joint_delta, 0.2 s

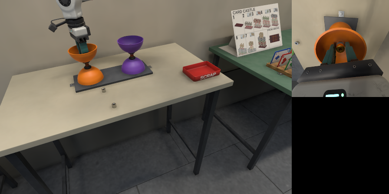R joints 1 77 -92 62 -100 82 -41, 821 334 141, 0 0 -100, 97 23 0, 33. Torso joints 548. Base. Camera 20 346 461, 74 -27 -61, -38 -93 -5

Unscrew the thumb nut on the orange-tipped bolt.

R500495507502492505781500 B500500500
